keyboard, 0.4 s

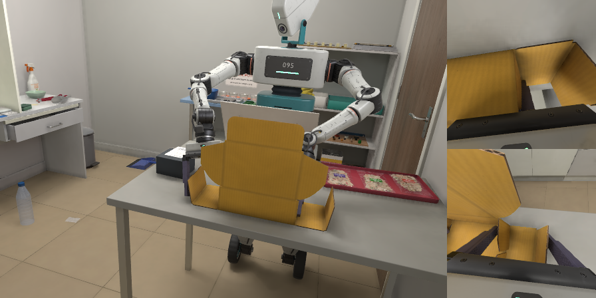R -26 488 951, 9 86 -51, -94 24 25, 128. L 265 511 891, -20 68 -70, 96 0 -27, 3. Base. Camera 531, 2 33 94, 100 -6 0

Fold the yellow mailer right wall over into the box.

R> d17 f10 s5 L> x3
